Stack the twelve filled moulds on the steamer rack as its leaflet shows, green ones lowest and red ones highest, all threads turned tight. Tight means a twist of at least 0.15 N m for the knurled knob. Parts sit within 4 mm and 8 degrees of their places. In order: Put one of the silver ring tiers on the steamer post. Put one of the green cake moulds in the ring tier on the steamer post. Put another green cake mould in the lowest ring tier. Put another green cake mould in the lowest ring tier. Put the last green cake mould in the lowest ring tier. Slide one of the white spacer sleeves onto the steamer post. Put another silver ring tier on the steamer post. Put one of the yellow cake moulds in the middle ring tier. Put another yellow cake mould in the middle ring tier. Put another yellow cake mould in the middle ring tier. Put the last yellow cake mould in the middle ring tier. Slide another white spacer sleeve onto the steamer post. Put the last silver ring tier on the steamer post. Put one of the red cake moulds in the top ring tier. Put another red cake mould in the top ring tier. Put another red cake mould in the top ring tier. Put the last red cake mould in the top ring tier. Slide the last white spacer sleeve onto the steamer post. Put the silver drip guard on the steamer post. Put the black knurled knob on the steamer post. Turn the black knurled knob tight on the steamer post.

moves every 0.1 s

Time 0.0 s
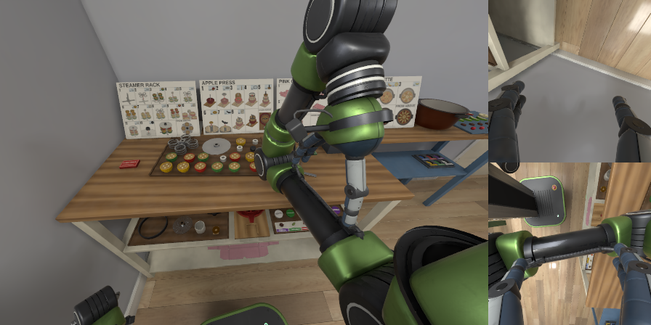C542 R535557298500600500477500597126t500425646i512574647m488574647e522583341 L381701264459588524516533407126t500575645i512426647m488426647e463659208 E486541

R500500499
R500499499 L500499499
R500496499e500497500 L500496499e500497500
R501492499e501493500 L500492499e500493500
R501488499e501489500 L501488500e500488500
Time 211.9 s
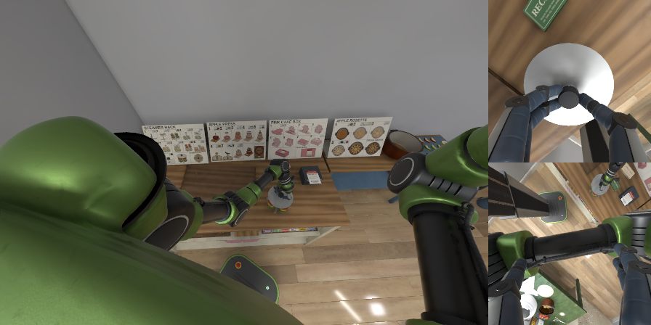C555 R574553252500600500555500583126t500425646i512574647m488574647e597578291 L555726351500600500563501422022t500520645i512481646m488482646e488649302 E533554

L499499500499575500500
L498499500499575500500
L498499500499575500500
L498499500499575500500
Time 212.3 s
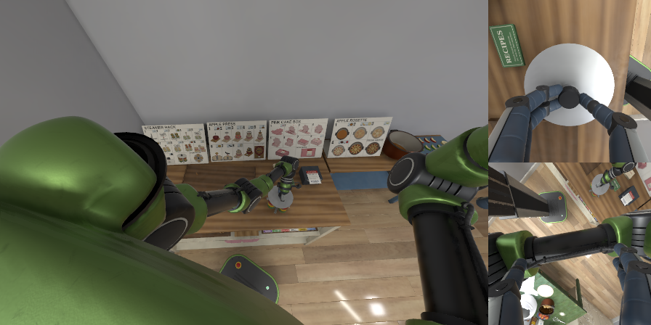C555 R574553252500600500555500583126t500425646i512574647m488574647e597578291 L555726351501600501475501403021t500521645i512481646m488483645e500640311 E533554

L498499500499575501500
L498499500500575501500
L498499500500575501500
L498499500500575501500
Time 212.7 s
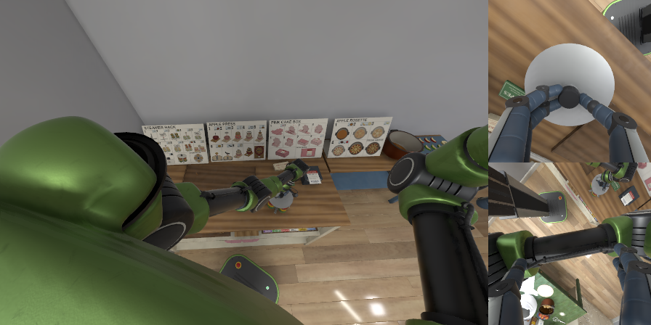C555 R574553252500600500555500583126t500425646i512574647m488574647e597578291 L555726352501600500412501453021t500520645i512481646m488483646e507635310 E533554

L498499500500575501500
L499499500501575501500
L499499500501575501500
L499499500501575501500
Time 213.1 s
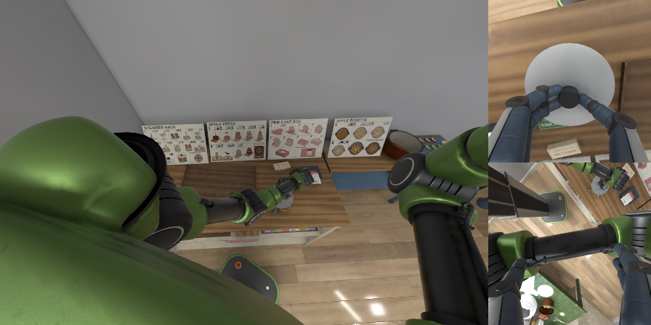C555 R574553252500600500555500583126t500425646i512574647m488574647e597578291 L555726352501600499403501524021t500520645i512481646m488483646e504642301 E533554

L499499500501575501500
L499499500502575500500
L499499500502575500500
L499499500502575500500
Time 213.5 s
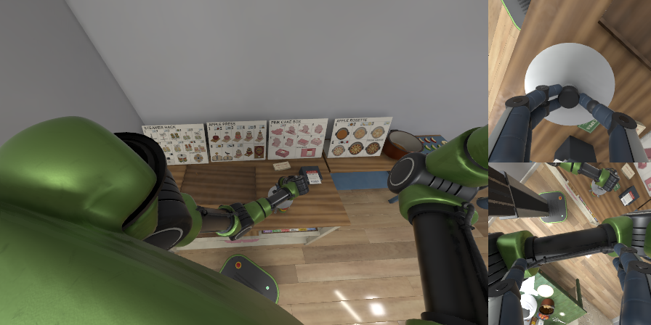C555 R574553252500600500555500583126t500425646i512574647m488574647e597578291 L555725352500600499462501592022t500520645i512481646m488482646e492651291 E533554

L499499500502575500500
L499499500502573499500
L499499500502565499500
L499499500502554499500
